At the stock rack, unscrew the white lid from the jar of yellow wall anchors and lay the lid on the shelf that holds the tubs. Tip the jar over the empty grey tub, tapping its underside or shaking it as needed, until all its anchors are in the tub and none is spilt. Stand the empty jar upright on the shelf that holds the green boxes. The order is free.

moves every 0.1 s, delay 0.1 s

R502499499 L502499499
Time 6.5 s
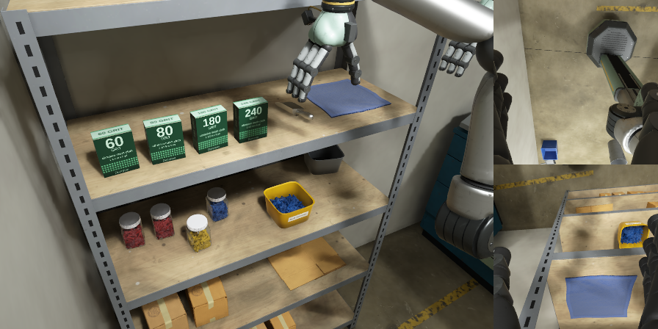C535 R638576466500600501410501457126t500425645i523574647m500574647r477574647e716550461 L541572424499600500591500542127t500576645i523426647m500426647r477426647e617549409

R504502499501503499500t500503500i500496500m500496500r500496500 L500503497498500499500t500496500i500504500m500504500r500504500
R506506500502506497500t500507500i500493500m500493500r500493500 L497509494495500497500t500493500i500508500m500508500r500508500
R510512501504512494500t500510500i500490500m500490500r500490500 L491518490490501494500t500490500i500510500m500510500r500510500
R514519502507520491500t500511500i500490500m500490500r500490500 L485527485485502491500t500489500i500510500m500510500r500510500
R517525502508527489500t500509499i500490499m500490499r500490499 L481536480480502488500t500490500i500504500m500504500r500504500e476522541
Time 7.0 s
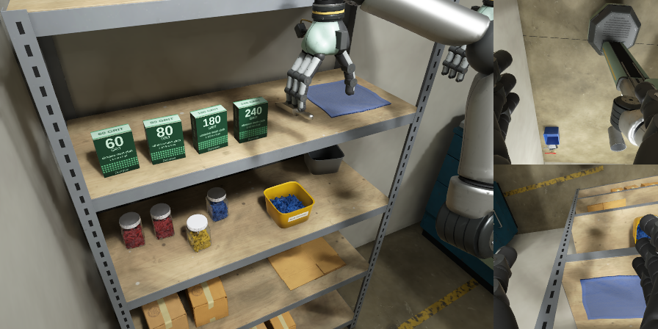C535 R642580466507600505405508471115t500433646i523565647m500565647r477565647e716549459 L538578421506599489591499541115t500568645i523435647m500435647r477435647e614550413

R520530501507532487500t500507499i500496499m500496499r500496499e499496484 L479543474475502486500i500504500m500504500r500504500e468535556
R519533500505535488500t500505500i500496500m500496500r500496500e497499498 L480545471473501484500t500501500i500504500m500504500r500504500e464548561
R517536499504536490500t500499500e496503510 L484544470473501483500t500501500e462557558
R514536496502537491500t500507502i500492501m500492501r500492501e495506519 L488541468472501483500t500499500i500502500m500502500r500502500e464564551
R511535492501537492500t500499500i500499500m500499500r500499500e495504513 L492537465472501483500t500498500i500501500m500501500e467569543
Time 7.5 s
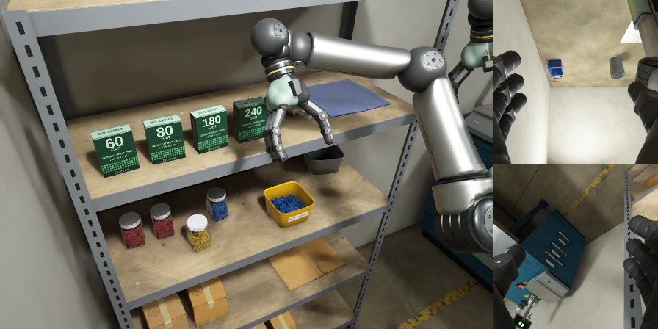C535 R651598467532595502410529534099t500440645i523557647m500557647r477557647e716547454 L528601406533578446590491542103t500562646i523442647m500442647r477442647e597571441

R508536487499538492500t500502500e493502503 L496533463472500482500t500490501i500505501m500505501r500505501
R504536484498537492500t500507500i500498500m500498500r500498500e493501500 L499528463473499482500t500499499i500500499m500500499r500500499e473578527
R500535482497537491500t500501499i500501500m500501500r500501500e494503508 L501524465473499483500t500495500i500503500m500503500r500503500e476586520
R497534481496537491500i500501500m500501500r500501500 L501520469473499483500t500503499i500498500m500498500r500498500e479589513
R494533480495537490500 L502517477472499483500i500498500m500498500r500498500e486591504
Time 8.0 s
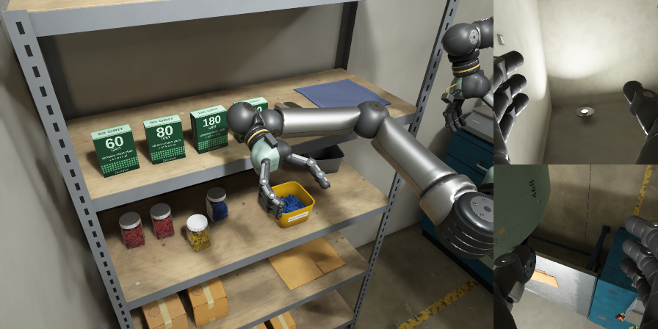C535 R653618458539588473461543581092t500444646i523554647m500554647r477554647e714548457 L526616387552526419585484550096t500557646i523444647m500444647r477444647e581612458

R492531478493536489500 L503514482472498482500e492592494
R490528476492536487500 L502512487472499483500
R488524475492535485500 L500511492472499483500
R487521474491533484500 L497512498472500483500
R485519473490533483500 L493514504473500482500
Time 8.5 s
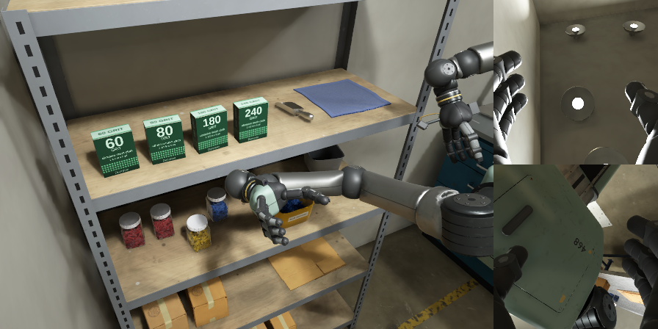C535 R646633445529572437531555578095t500442645i523555647m500555647r477555647e714558478 L525623380553465423579486560100t500559645i523442647m500442647r477442647e577660453

R483516475489532481500 L491517511473501482500
R482514477488531480500 L488520516473501481500
R482512479488529479500e497540532 L485524519474501481500
R481510480487528478500e496539527 L483527521474502481500
R479508481485527477500e497541526 L481530523474502480500
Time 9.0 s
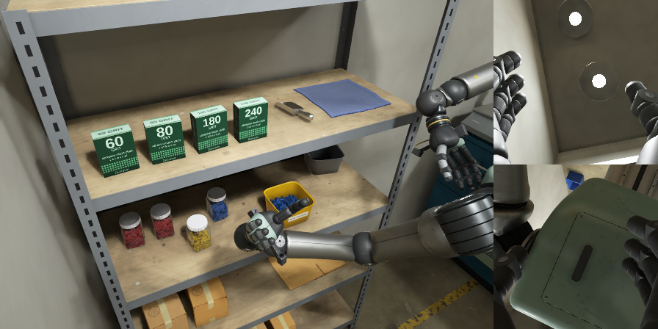C535 R635642431509548413585542532095t500442645i523555647m500555647r477555647e713580501 L517633389529417453576490564100t500559645i523442647m500442647r477442647e587700425

R479508483484527476500 L480534525474502480500
R478507486483525475500 L479537525474502480500
R478506490482524475500 L479539525474502480500
R478506492482523474500 L478541526474502480500
R479505494481521475500e501535510 L479542525475502480500
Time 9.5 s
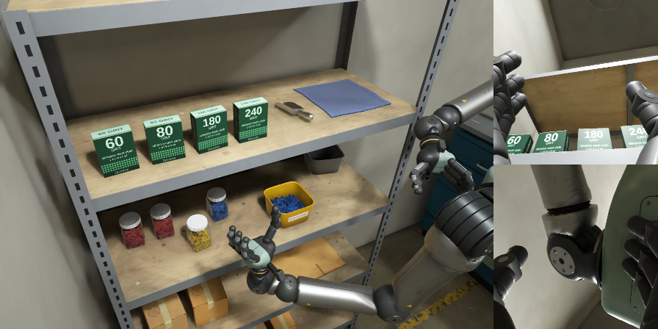C535 R621645423480521404598497479095t500442645i523555647m500555647r477555647e712603512 L504654404492400499575493566100t500560645i523442647m500442647r477442647e597715390

R479506497480521475500e501534508 L480543524474503480500e506500447
R478507499479521474500e502535507 L480546525473503480500e503496448
R480507502478519475500e502534505 L481545524474503481500e499493454
R481509505477518475500e501534504 L482544523474504481500
R481511507476518475500e502533503 L483543522474504481500
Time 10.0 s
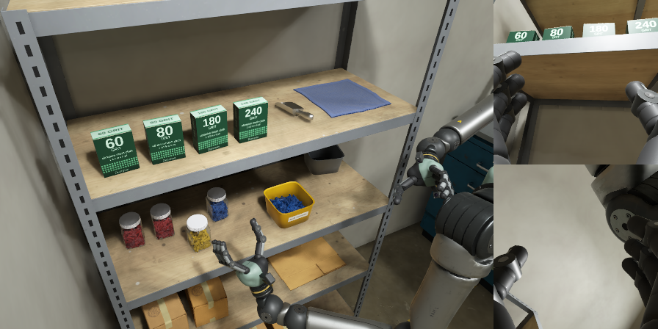C535 R608649423450501414569440459095t500442645i523555647m500555647r477555647e712622517 L492680419458421546577497564100t500560645i523442647m500442647r477442647e600715363

R482512508476518476500e503530502 L484542521474503481500
R484514511475518476500e504530500 L485541521473502481500
R486515513474518477500e505529499 L486537520473502481500
R488518515474518478500e505528498 L488534518475502481500
R490520516474518478500 L489528515477501483500
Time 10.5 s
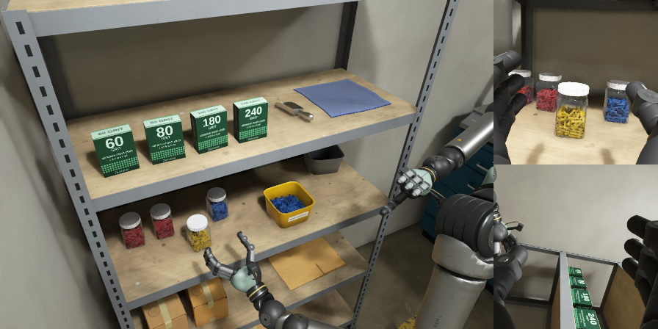C535 R597657429423495437520404483095t500442645i523555647m500555647r477555647e714639517 L482704431442471576579499561100t500560645i523442647m500442647r477442647e595708345

R492522517473518479500 L492520512481500487500
R494524518472519480500e505528495 L495512508486500490500
R497526518472519481500e504524495 L498506504492500494500
R500528519473520482500e501517496
R504530519473521482500e502518495
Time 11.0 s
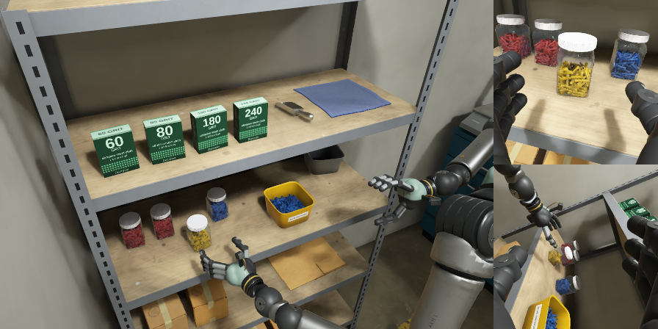C535 R593671440405505468484408535095t500442645i523555647m500555647r477555647e716653515 L478714436440503580580500560100t500560645i523442647m500442647r477442647e588703339

R507531518473521483500e504522493
R510532519473522484500e505524491 L501498500500500500500
R513533519473524485500e504524491
R516533518474525486500
R519534516475526486500
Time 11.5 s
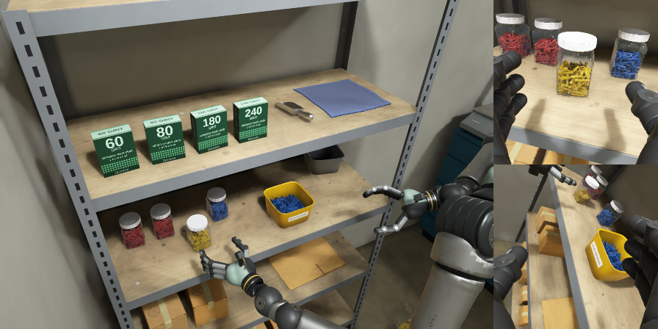C535 R597690452404528502486446583095t500442645i523555647m500555647r477555647e719665511 L478714436440503580580500560100t500560645i523442647m500442647r477442647e587703339

R521532515476527487500e500528485
R523531514477529488500e493528483
R521526510482527490500e471505495
R518521506486523492500e444468511
R514517506489520494500e437453514
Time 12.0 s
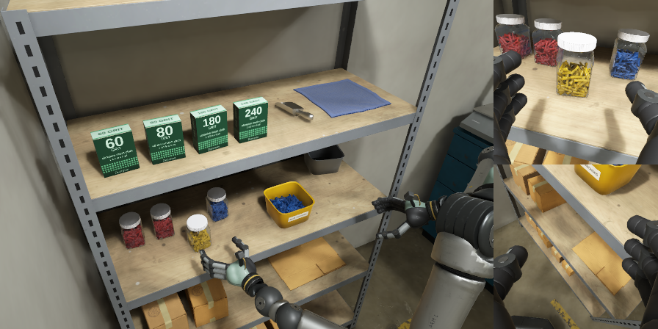C535 R609707459421554529524484596096t500442645i523555647m500555647r477555647e716677504 L478714436440503580580500560100t500560645i523442647m500442647r477442647e587703339

R513515508491520494500e449462506
R515516508491525494500e457474497
R515515507491527494500e466489492
R511511505493523495500e476502489
R506508502496517497500e485507491
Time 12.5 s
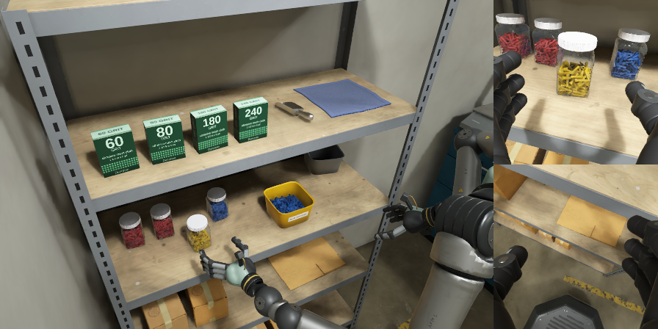C535 R616716464445569547562496578096t500442645i523555647m500555647r477555647e690660506 L478714436440503580580500560100t500560645i523442647m500442647r477442647e587703339

R503504502498510498500e492505494
Re498503497
hold
hold
hold
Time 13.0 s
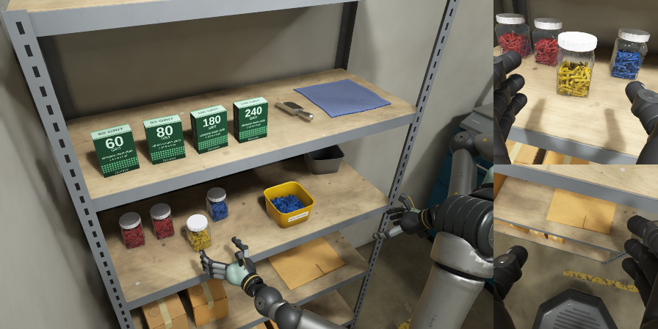C535 R617718465453571552571496570096t500442645i523555647m500555647r477555647e686661504 L478714436440503580580500560100t500560645i523442647m500442647r477442647e587702339

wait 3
R502499499 L502497499
hold
R502499499
R502499499
hold
L501499500
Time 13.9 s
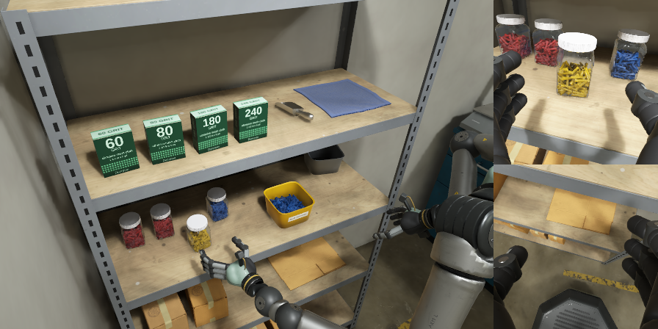C535 R617718465453571552571496570096t500442645i523555647m500555647r477555647e686661504 L478714436440503580580500560100t500560645i523442647m500442647r477442647e588702339

L499501504499500499500
L495505508498500499500
L490510515496501498500
L486514521495501496500
L482515525495501496500
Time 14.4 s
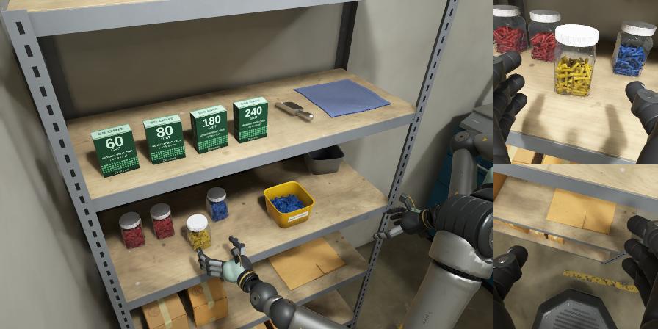C535 R617718465453571552571496570096t500442645i523555647m500555647r477555647e686661504 L475717441441508580580500560100t500560645i523442647m500442647r477442647e583702342

L481517528495501496500t500497500i500502500m500502500r500502500
L481514527495501497500t500494500i500505500m500505500r500505500
L483510525496501498500
L485506522i500505500m500505500r500505500
L487503520i500505500m500505500r500505500
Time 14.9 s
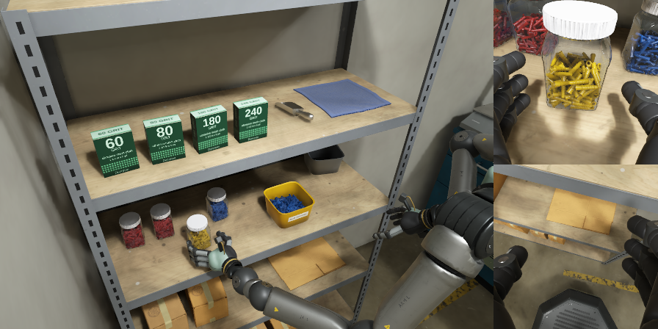C535 R617718465453571552571496570096t500442645i523555647m500555647r477555647e686661504 L464726456443518580582500558092t500555645i523446647m500446647r477446647e570701355

L490502516i500505500m500505500r500505500
L493501512t500498500i500505500m500505500r500505500
L496500507t500497500i500505500m500505500r500505500
L499499504t500496500i500505500m500505500r500505500
L501499501t500496500i500505500m500505500r500505500
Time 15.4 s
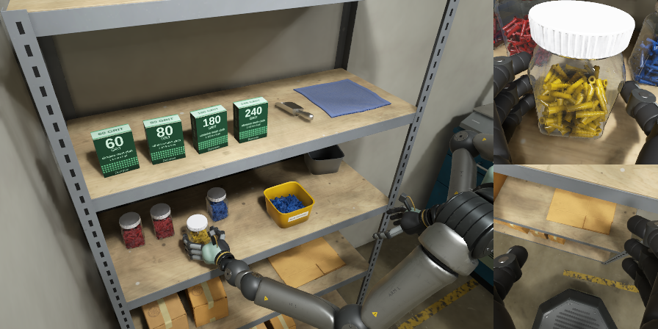C535 R617718465453571552571496570096t500442645i523555647m500555647r477555647e686661504 L459727463443518580581500558083t500553645i523453647m500453647r477453647e564699365

Lt500496500i500505500m500505500r500505500
Lt500496500i500505500m500505500r500505500
Lt500496500i500505500m500505500r500505500
Lt500495500i500505500m500505500r500505500
Li500505500m500505500r500505500
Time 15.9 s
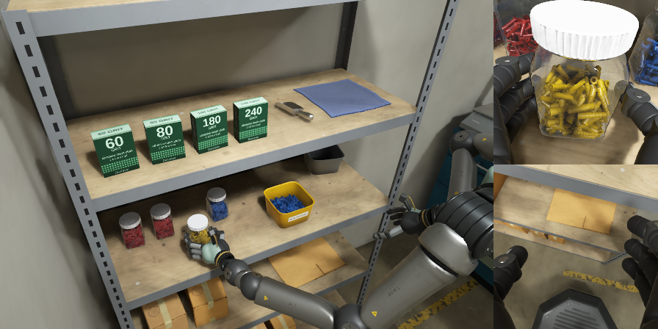C535 R617718465453571552571496570096t500442645i523555647m500555647r477555647e686661504 L459727464443518580581500558071t500548645i523460647m500460647r477460647e564699365

Lt500496500i500505500m500505500r500505500
Lt500500499i500505500m500505500r500505500
Lt500499500i500501500m500501500r500501500
Lt500489499i500504499m500504499r500504499
Lt500478498i500508499m500508499r500508499
L502496499t500472496i500511498m500511498r500512498
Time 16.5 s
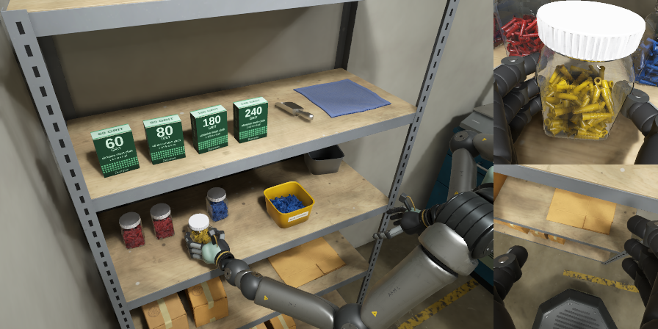C535 R617718465453571552571496570096t500442645i523555647m500555647r477555647e686661504 L459727464443518580581500558066t500547645i523464647m500464647r477464647e564699365

L504492496t500474496i500512498m500512498
L507488491t500474495i500514498m500514498r500514498
L512487485e506500480
L517487477
L523488473
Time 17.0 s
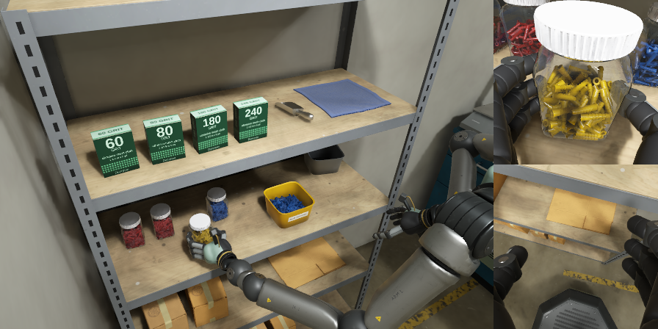C535 R617718465453571552571496570096t500442645i523555647m500555647r477555647e685661504 L461724460443518580581500558063t500544645i523464647m500464647r477464647e566700360

L531489475500498501500
L538491481499496502500
L546494490499495504500
L552494498500494506500
L558496505502495507500e551515494
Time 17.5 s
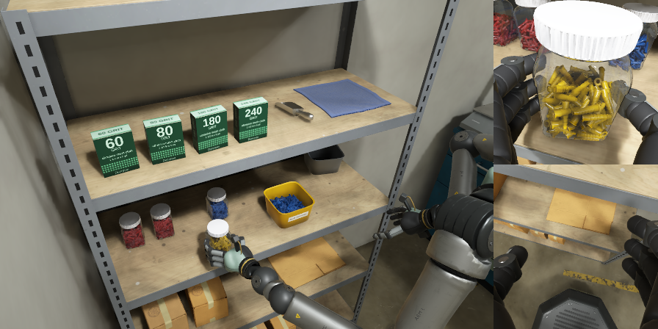C535 R617718465453571552571496570096t500442645i523555647m500555647r477555647e686661504 L479719449438518577578503562063t500544645i523464647m500464647r477464647e583704345

L560498507503496508500e552512496
L561500506504499508500
L562502505505502509500
L561505505506504510500
L560508505507506510500
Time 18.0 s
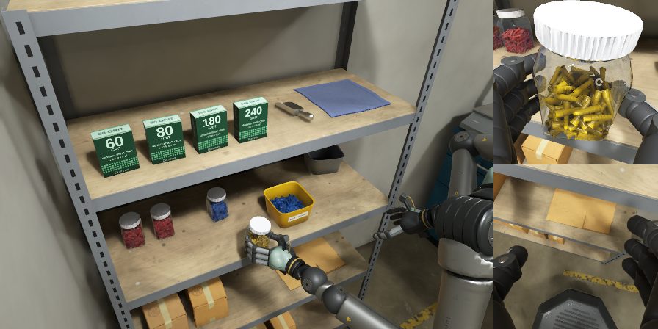C535 R617718465453571552571496570096t500442645i523555647m500555647r477555647e686661504 L511719452433504574574511566063t500544645i523464647m500464647r477464647e612709342

L560510505508508510500
L559513505509509510500
L558517506509510510500
L557520508509511511500
L555521510510511511500
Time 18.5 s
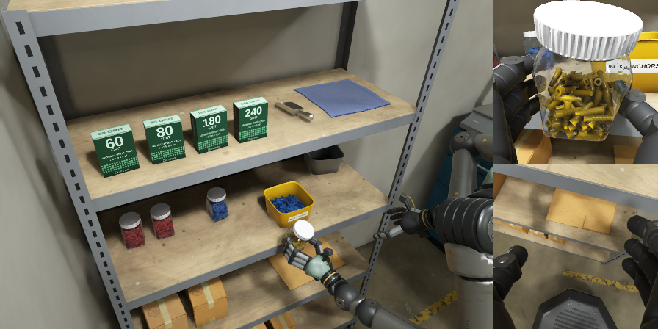C535 R617718465453571552571496570096t500442645i523555647m500555647r477555647e686661504 L544725455445481581580516558063t500544645i523464647m500464647r477464647e628707339

L555522513510511510500
L553522516508510509500
L552522519507509508500
R502499499500501501500 L551520521506508507500
R503500498499502501500 L551517524505507507500
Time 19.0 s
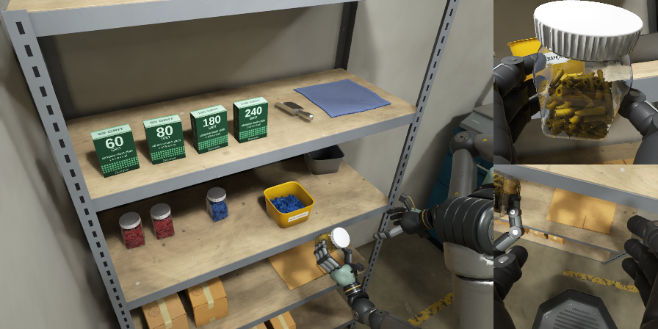C535 R617718465453571552571496570096t500442645i523555647m500555647r477555647e686661504 L574737463466459585586523546063t500544645i523464647m500464647r477464647e626710345

R504501497498503502500 L551512525504505506500
R506502496497505504500 L547508524503503504500
R508502495497506504500 L537504520502501502500
R507502495497505504500 L527501514501501501500
R504501496498503503500 L516500507500501501500
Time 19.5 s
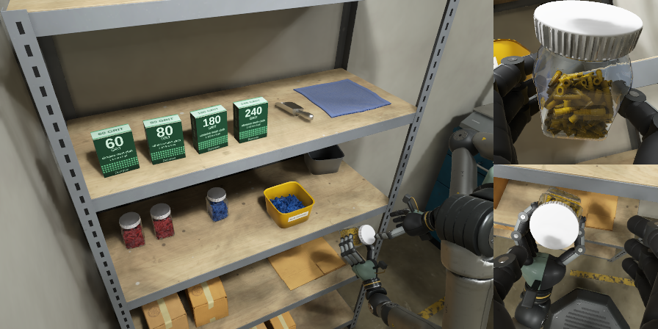C535 R619719464453571552576503565096t500442645i523555647m500555647r477555647e683659504 L600743476476450583587528541063t500544645i523464647m500464647r477464647e627715358

R502500497499502501500 L506500502
L502499501
hold
hold
hold
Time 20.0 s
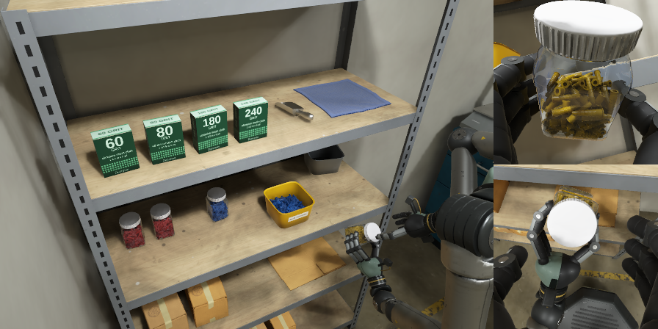C535 R620720463453571552578506562096t500442645i523555647m500555647r477555647e682658503 L604743478477450584587528541063t500544645i523464647m500464647r477464647e628715360

hold
hold
hold
hold
hold
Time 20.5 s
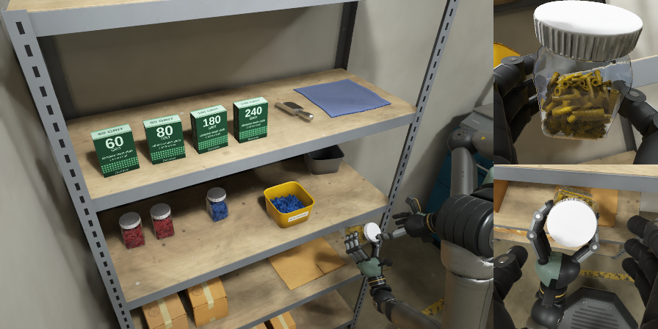C535 R620720463453571552578506562096t500442645i523555647m500555647r477555647e682658503 L604743478477450584587528541063t500544645i523464647m500464647r477464647e627715360

hold
R499502501
R496505503t500502500i500499500m500499500r500499500
R493509506t500506500i500496500m500496500r500496500
R490512508500500501500
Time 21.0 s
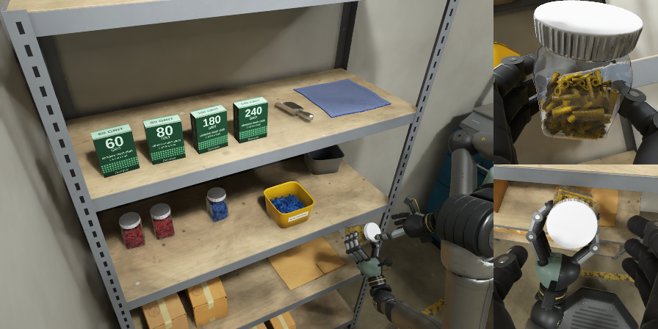C535 R619721463453571552578506562095t500443645i523555647m500555647r477555647e683659503 L604743478477450584587528541063t500544645i523464647m500464647r477464647e627715360

R487515510t500504500i500496500m500496500r500496500
R487516510t500502500i500496500m500496500r500496500
R490514509t500502500i500496500m500496500r500496500
R493511508i500496500m500496500r500496500
R496507506t500503500i500495500m500495500r500495500
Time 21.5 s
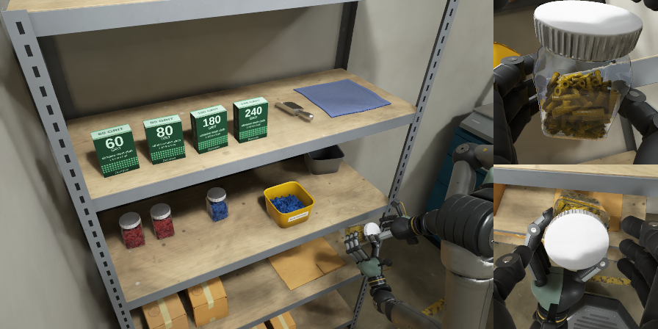C535 R613729469453571552578507562085t500447645i523550647m500550647r477550647e690672500 L604743478477450584587528541063t500544645i523464647m500464647r477464647e627715360

R498504503t500503500i500495500m500495500r500495500
Rt500504500i500495500m500495500r500495500
Rt500504500i500495500m500495500r500495500
Rt500504500i500495500m500495500r500495500
R501500499t500504500i500495500m500495500r500495500
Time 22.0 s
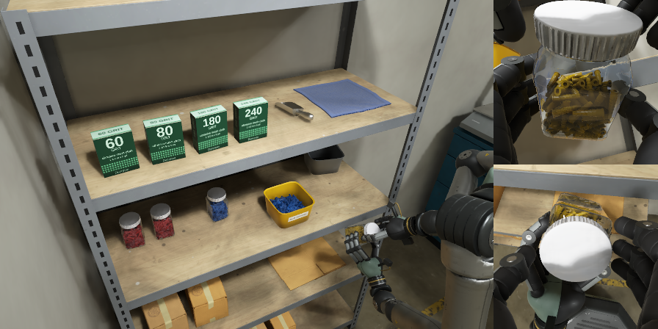C535 R611731471452571552578507562074t500451645i523543647m500543647r477543647e693677499 L604743478477450584587528541063t500544645i523464647m500464647r477464647e627715360

Rt500504500i500495500m500495500r500495500
Rt500504500i500495500m500500499r500495500
Rt500505500i500495500m500501500r500495500
R500499499t500505500i500495500r500495500
Rt500505500i500495500r500495500
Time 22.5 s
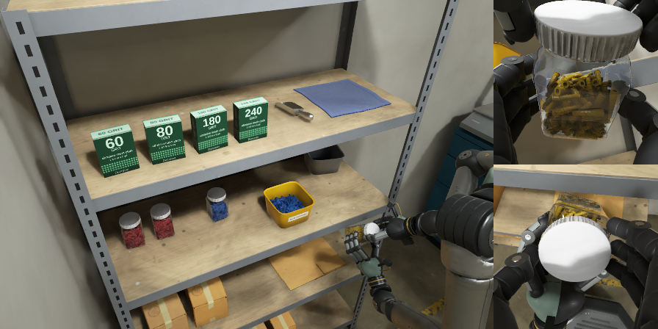C535 R611731471452571552578507562067t500456645i523536647m500541646r477536647e693677499 L604743478477450584587528541063t500544645i523464647m500464647r477464647e627715360

R501499499t500499500i500495500r500495500
Rt500499500i500499500r500500499
Rt500509499i500496499m500495500r500496499
R501499499501500500500t500520497i500492498m500491499r500492498
R501499499502497498500t500527494i500488497m500487498r500487497
R500499499504493495500
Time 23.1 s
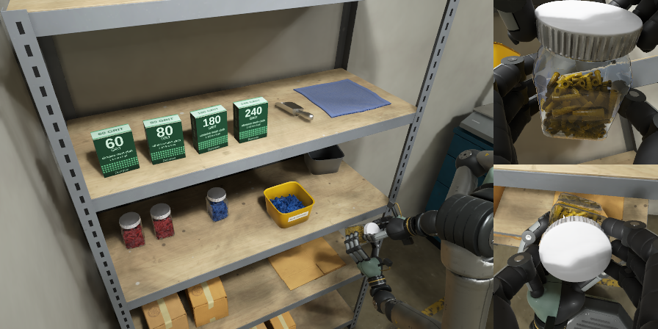C535 R611731471452570553578506562064t500459645i523532647m500540647r477533646e693676499 L604743478477450584587528541063t500544645i523464647m500464647r477464647e627715360

R501499499509487490500t500525494i500487497m500486498r500486497
R501499499514480485500r500486498
R501498499519473479500m500485498
R502499500522467475500 L501500499499502502500
R502499500523464474500
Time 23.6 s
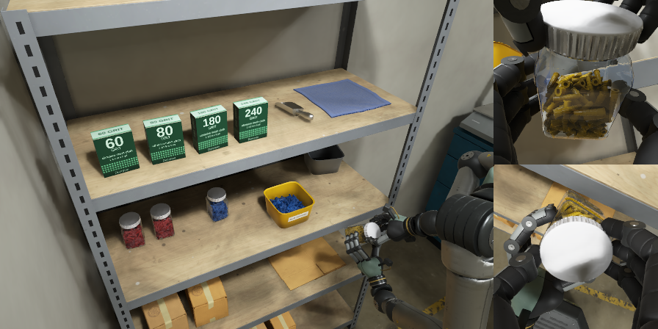C535 R611731471453571553555477580062t500460645i523532646m500540647r477533646e696678499 L604743478476450583587527542063t500544645i523464646m500464646r477464646e629715360

R501498500524463473500
R501498500525464473500
R501498500525464473500
R500498500525464473500
R500498500525464473500
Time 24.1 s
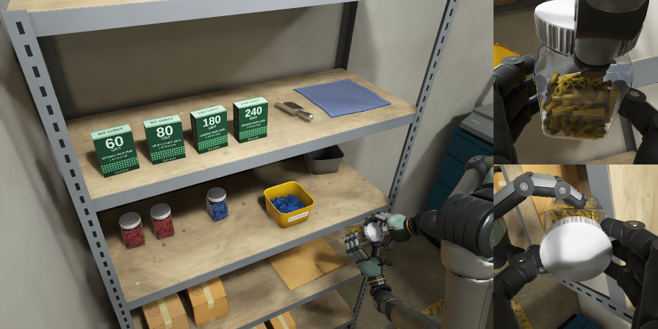C535 R611731471453571552474432569062t500460645i523531646m500540647r477533647e704683498 L604743478478450584587529540063t500544645i523464647m500464647r477464646e627715360

R501497500524464473500
R501497500524464473500
R500498500524464474500
R500498500525464473500
R500498500525464473500
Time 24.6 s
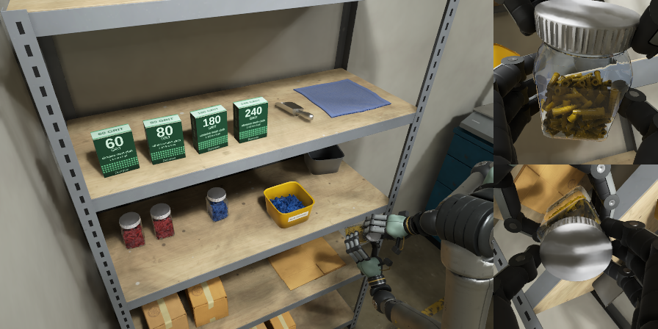C535 R611731471453571552415447497062t500460645i523531646m500540647r477532647e709687496 L604743478478450584587529540063t500544645i523464647m500464647r477464646e627715360

R500498500525464473500
R501498500524465473500
R501497500524465473500
R500498500525465473500
R500498500525465474500
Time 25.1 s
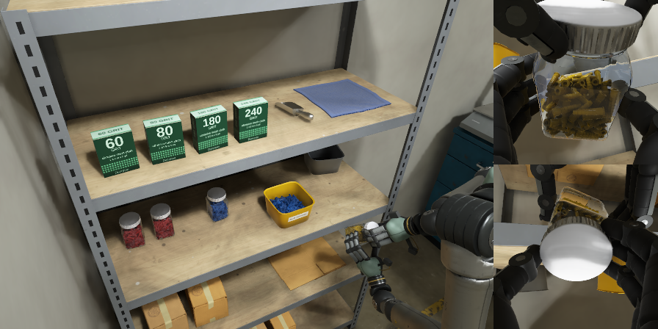C535 R611731470453571552432508427062t500460645i523531646m500540646r477532647e712691493 L604743478478450584587528540063t500544645i523464647m500464647r477464646e627715360

R500498500525465473500
R500498500525466473500
R500497500525465473500
R500497500526465473500
R500498500526465473500
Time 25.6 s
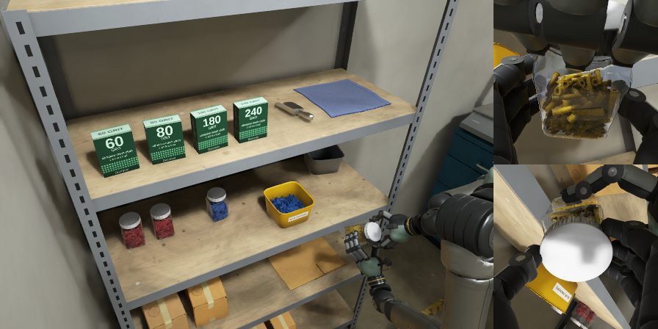C535 R611731470452571552507562422062t500460645i523531646m500540646r477533647e712695489 L604743478478450584587528540063t500544645i523464647m500464647r477464647e627715360

R500497500526465473500e496505493
R500497500526465473500
R500497500526464473500 L501500498
R501497500525464473500
R501497500525465474500
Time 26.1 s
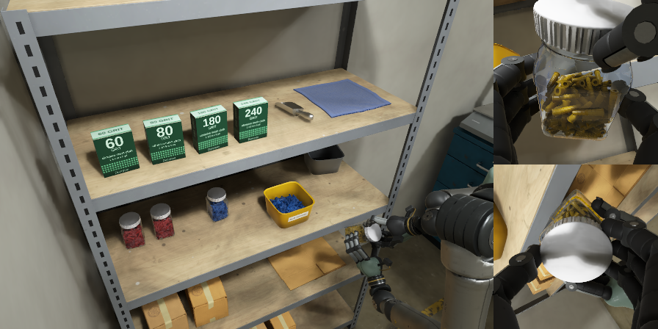C535 R611731470453571552577562485062t500460645i523531646m500540646r477533647e711700483 L604743478478450584587529540063t500544645i523464647m500464647r477464647e627715360

R501497499525464473500
R501497499525465473500
R502497499524466475500e497503494
R502497499523468476500e499501497
R502497499519474480500
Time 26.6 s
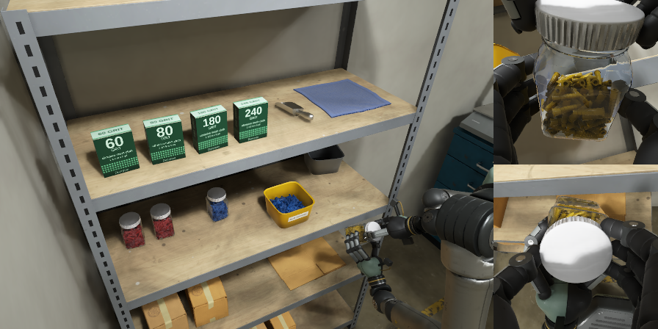C535 R612731470452571552579509561062t500460645i523531646m500540647r477533647e709704476 L604743478478450584587529540063t500544645i523464647m500464647r477464647e627715360

R502498498514481485500
R502498498508489491500
R501498499504495496500e502499501
R501498499501498499500
R501499500
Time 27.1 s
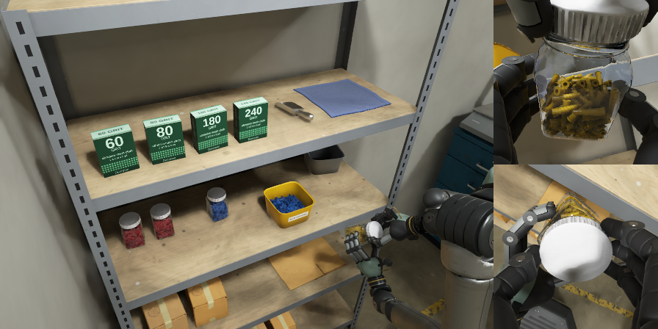C535 R612730469453571553554476581062t500460645i523531646m500540647r477533647e709706473 L604743478478450584587529540063t500544645i523464647m500464647r477464647e627715360

hold
hold
hold
hold
hold
